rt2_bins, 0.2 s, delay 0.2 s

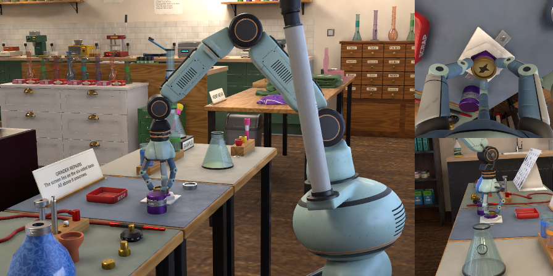R 392 262 44, 0 1 -100, -95 -32 0, 46, tips 0 -31 146, 27 16 146, -27 15 146. Base. Camera -682 1743 539, 51 -84 -18, -86 -52 -1

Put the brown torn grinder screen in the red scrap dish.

0 128 128 133 128 128 128 206 128 128 128 128 129 128 128 128 128 128 128 128
